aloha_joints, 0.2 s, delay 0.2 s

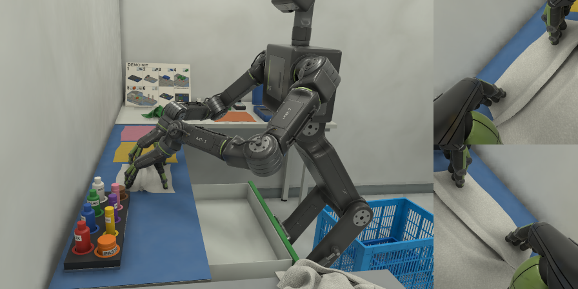R joints 42 20 -55 90 22 -70 40, 547 -53 814, 1 1 -100, 97 24 1, 96, tips 15 -14 122, 21 103 125, 4 106 125, -13 104 122, -28 102 104. L joints 47 34 -63 94 29 -62 43, 550 124 814, 3 0 -100, -97 24 -3, 96, tips 15 14 122, 21 -103 125, 4 -103 125, -12 -103 122, -27 -100 104. Torso joints 432. Base. Camera 526 1208 1321, -17 -93 -32, -98 17 5
[0.812, 0.587, -1.094, 1.638, 0.508, -1.077, 0.755, 1.00, 0.015, 0.014, 0.122, 0.021, -0.103, 0.125, 0.004, -0.103, 0.125, -0.012, -0.103, 0.122, -0.027, -0.100, 0.104, 0.733, 0.353, -0.964, 1.568, 0.376, -1.215, 0.695, 1.00, 0.015, -0.014, 0.122, 0.021, 0.103, 0.125, 0.004, 0.106, 0.125, -0.013, 0.104, 0.122, -0.028, 0.102, 0.104, 0.432, 0.000, 0.000, 0.000]

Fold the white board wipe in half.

[0.801, 0.600, -1.093, 1.668, 0.500, -1.087, 0.768, 1.00, 0.015, 0.009, 0.124, 0.021, -0.102, 0.126, 0.004, -0.103, 0.125, -0.012, -0.103, 0.122, -0.027, -0.102, 0.104, 0.721, 0.361, -0.965, 1.596, 0.369, -1.227, 0.705, 1.00, 0.015, -0.008, 0.124, 0.021, 0.102, 0.125, 0.004, 0.102, 0.125, -0.013, 0.103, 0.122, -0.028, 0.102, 0.104, 0.432, 0.000, 0.000, 0.000]
